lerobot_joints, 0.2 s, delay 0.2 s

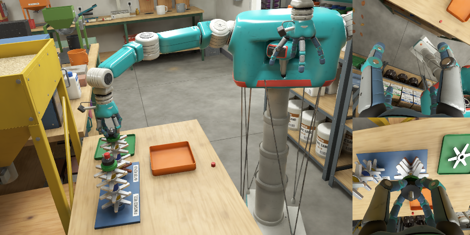R joints 56 78 -63 52 97 -82 -164, 459 -657 1062, 1 0 -100, -85 52 0, 31, tips 0 -20 122, 20 0 123, 0 24 123, -25 0 123. L joints 111 24 -68 75 -70 101 -13, 419 -19 1305, 0 0 -100, 0 -100 0, 126, tips 0 73 123, 73 0 123, 0 -73 123, -73 0 123. Torso joints 593. Base. Camera 1358 -209 1597, -87 -19 -46, -17 98 -8
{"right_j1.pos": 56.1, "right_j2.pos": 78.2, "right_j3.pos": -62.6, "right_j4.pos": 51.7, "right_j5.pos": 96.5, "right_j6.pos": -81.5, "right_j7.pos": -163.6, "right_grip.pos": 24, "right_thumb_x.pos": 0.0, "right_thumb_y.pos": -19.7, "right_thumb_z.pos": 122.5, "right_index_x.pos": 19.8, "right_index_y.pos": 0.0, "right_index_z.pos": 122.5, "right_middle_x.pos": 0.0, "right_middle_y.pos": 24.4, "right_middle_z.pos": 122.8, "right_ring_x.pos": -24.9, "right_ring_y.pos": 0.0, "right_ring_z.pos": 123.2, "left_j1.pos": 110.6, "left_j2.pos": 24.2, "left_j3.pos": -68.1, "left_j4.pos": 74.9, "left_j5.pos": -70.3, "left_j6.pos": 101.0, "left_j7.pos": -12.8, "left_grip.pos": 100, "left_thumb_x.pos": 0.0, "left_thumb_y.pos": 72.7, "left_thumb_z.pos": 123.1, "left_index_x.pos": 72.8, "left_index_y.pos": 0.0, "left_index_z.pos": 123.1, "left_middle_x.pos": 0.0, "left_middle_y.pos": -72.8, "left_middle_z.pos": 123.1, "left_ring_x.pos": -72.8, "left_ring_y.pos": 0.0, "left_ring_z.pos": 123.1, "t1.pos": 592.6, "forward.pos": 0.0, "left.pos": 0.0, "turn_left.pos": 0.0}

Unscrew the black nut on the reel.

{"right_j1.pos": 56.1, "right_j2.pos": 77.8, "right_j3.pos": -62.3, "right_j4.pos": 50.8, "right_j5.pos": 96.7, "right_j6.pos": -81.8, "right_j7.pos": -167.6, "right_grip.pos": 13, "right_thumb_x.pos": -1.0, "right_thumb_y.pos": 2.3, "right_thumb_z.pos": 110.4, "right_index_x.pos": -10.5, "right_index_y.pos": 2.0, "right_index_z.pos": 103.5, "right_middle_x.pos": -4.0, "right_middle_y.pos": -10.0, "right_middle_z.pos": 101.3, "right_ring_x.pos": 11.1, "right_ring_y.pos": 2.0, "right_ring_z.pos": 100.2, "left_j1.pos": 110.6, "left_j2.pos": 24.3, "left_j3.pos": -68.1, "left_j4.pos": 75.0, "left_j5.pos": -70.3, "left_j6.pos": 101.0, "left_j7.pos": -12.9, "left_grip.pos": 100, "left_thumb_x.pos": 0.0, "left_thumb_y.pos": 72.7, "left_thumb_z.pos": 123.1, "left_index_x.pos": 72.8, "left_index_y.pos": 0.0, "left_index_z.pos": 123.1, "left_middle_x.pos": 0.0, "left_middle_y.pos": -72.8, "left_middle_z.pos": 123.1, "left_ring_x.pos": -72.8, "left_ring_y.pos": 0.0, "left_ring_z.pos": 123.1, "t1.pos": 592.5, "forward.pos": 0.1, "left.pos": 0.0, "turn_left.pos": 0.0}
